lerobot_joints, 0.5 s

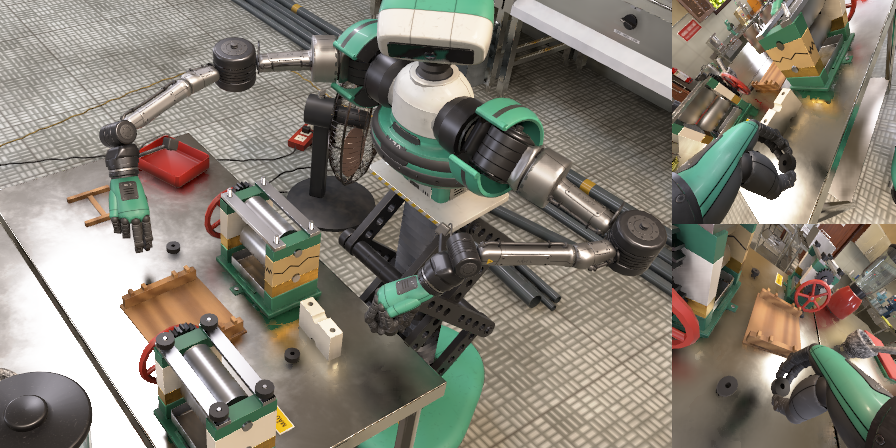R joints 96 34 -97 53 126 -64 -63, 641 -179 64, -1 0 -100, 30 95 0, 21, tips 15 29 124, 24 66 125, 6 65 125, -10 43 56, -22 42 51. L joints 127 111 -125 138 81 -56 -6, 360 293 63, -1 0 -100, -82 57 1, 21, tips 15 -29 124, 24 -65 125, 6 -66 125, -10 -43 56, -22 -42 51. Torso joints 239. Base. Camera 1174 1072 1183, -50 -60 -62, -80 60 7
{"right_j1.pos": 96.0, "right_j2.pos": 33.7, "right_j3.pos": -97.0, "right_j4.pos": 52.5, "right_j5.pos": 126.4, "right_j6.pos": -63.5, "right_j7.pos": -63.3, "right_grip.pos": 22, "right_thumb_x.pos": 15.0, "right_thumb_y.pos": 29.5, "right_thumb_z.pos": 123.7, "right_index_x.pos": 24.2, "right_index_y.pos": 66.0, "right_index_z.pos": 125.4, "right_middle_x.pos": 5.7, "right_middle_y.pos": 64.9, "right_middle_z.pos": 125.3, "right_ring_x.pos": -9.7, "right_ring_y.pos": 43.1, "right_ring_z.pos": 55.8, "right_little_x.pos": -21.8, "right_little_y.pos": 41.7, "right_little_z.pos": 51.2, "left_j1.pos": 126.7, "left_j2.pos": 111.1, "left_j3.pos": -125.4, "left_j4.pos": 137.8, "left_j5.pos": 81.2, "left_j6.pos": -55.8, "left_j7.pos": -5.8, "left_grip.pos": 22, "left_thumb_x.pos": 14.7, "left_thumb_y.pos": -29.1, "left_thumb_z.pos": 124.0, "left_index_x.pos": 24.0, "left_index_y.pos": -64.7, "left_index_z.pos": 125.2, "left_middle_x.pos": 6.4, "left_middle_y.pos": -65.8, "left_middle_z.pos": 124.8, "left_ring_x.pos": -10.1, "left_ring_y.pos": -43.3, "left_ring_z.pos": 55.8, "left_little_x.pos": -21.9, "left_little_y.pos": -42.0, "left_little_z.pos": 51.0, "t1.pos": 239.3, "forward.pos": 0.0, "left.pos": 0.0, "turn_left.pos": 0.0}

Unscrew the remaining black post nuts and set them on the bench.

{"right_j1.pos": 91.4, "right_j2.pos": 33.0, "right_j3.pos": -97.4, "right_j4.pos": 51.1, "right_j5.pos": 126.1, "right_j6.pos": -57.6, "right_j7.pos": -63.5, "right_grip.pos": 6, "right_thumb_x.pos": 16.8, "right_thumb_y.pos": 45.3, "right_thumb_z.pos": 118.9, "right_index_x.pos": 22.8, "right_index_y.pos": 56.7, "right_index_z.pos": 123.0, "right_middle_x.pos": 5.6, "right_middle_y.pos": 57.6, "right_middle_z.pos": 122.8, "right_ring_x.pos": -10.2, "right_ring_y.pos": 42.7, "right_ring_z.pos": 55.9, "right_little_x.pos": -21.1, "right_little_y.pos": 40.9, "right_little_z.pos": 51.9, "left_j1.pos": 114.1, "left_j2.pos": 107.5, "left_j3.pos": -124.2, "left_j4.pos": 135.5, "left_j5.pos": 76.4, "left_j6.pos": -44.2, "left_j7.pos": -5.1, "left_grip.pos": 6, "left_thumb_x.pos": 16.1, "left_thumb_y.pos": -45.2, "left_thumb_z.pos": 119.0, "left_index_x.pos": 22.4, "left_index_y.pos": -56.4, "left_index_z.pos": 122.3, "left_middle_x.pos": 6.1, "left_middle_y.pos": -57.2, "left_middle_z.pos": 121.8, "left_ring_x.pos": -10.4, "left_ring_y.pos": -42.9, "left_ring_z.pos": 55.7, "left_little_x.pos": -21.4, "left_little_y.pos": -41.2, "left_little_z.pos": 51.3, "t1.pos": 238.9, "forward.pos": 0.1, "left.pos": -0.1, "turn_left.pos": 0.0}
